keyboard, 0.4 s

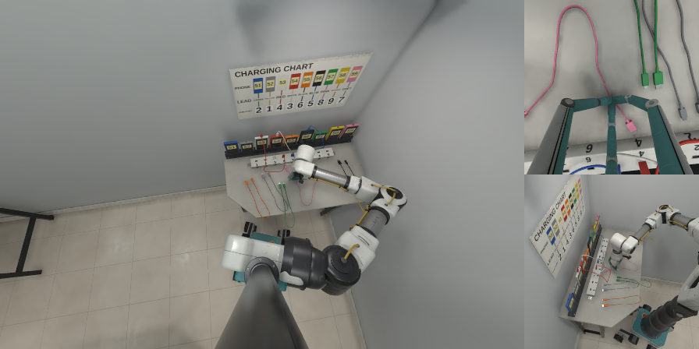R 186 1070 390, 0 100 -1, -87 0 49, 0, tips 0 -5 198, 5 3 197, -4 3 197. Base. Camera 1080, 0 93 36, 100 0 0

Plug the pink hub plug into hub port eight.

> d23 r4 s28
